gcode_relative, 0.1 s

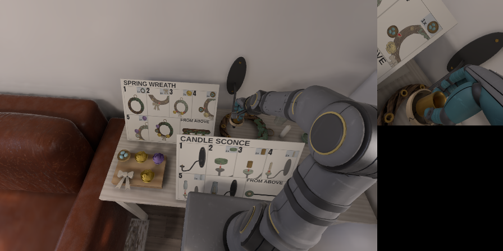R 496 19 194, 0 -1 -100, 98 19 -1, 23, tips 13 20 104, 18 56 106, 3 56 105. Base. Camera 11 168 776, 57 7 -82, 12 -99 0

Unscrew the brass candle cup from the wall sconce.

G91 G1 X-0.1 Y0.2 Z-0.4 A0.2 B-0.4 C6.8 S8.3
